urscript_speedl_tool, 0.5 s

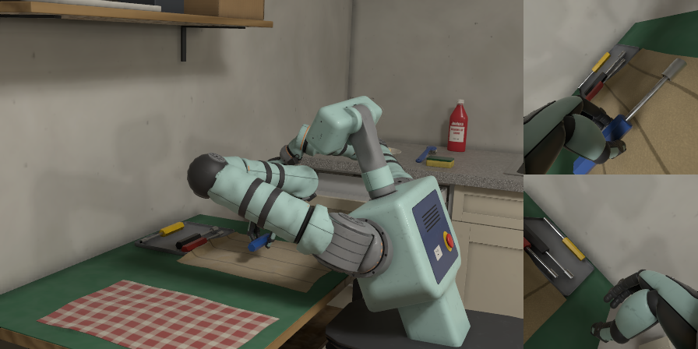R 18 423 1833, -15 99 7, -88 -17 45, 32, tips 12 17 105, 18 61 106, 4 62 105. L 18 503 1595, -1 100 1, 89 1 -46, 8, tips 12 -28 104, 17 -48 105, 3 -49 105. Base. Camera 1369, 1 20 98, 100 -3 0

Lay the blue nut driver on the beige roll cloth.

speedl(in_tool([0.000, 0.001, 0.000, 0.00, 0.00, 0.00]), a=5) # right
rq_move(154) # right
set_thumb([0.000, 0.000, 0.000]) # right
set_index([0.000, 0.000, 0.000]) # right
set_middle([0.000, 0.000, 0.000]) # right
speedl(in_tool([0.000, 0.024, 0.060, 0.00, 0.00, 0.00]), a=5) # left
rq_move(255) # left
set_thumb([0.000, 0.000, 0.000]) # left
set_index([0.000, 0.000, 0.000]) # left
set_middle([0.000, 0.000, 0.000]) # left
set_base([0.000, 0.000, 0.000])
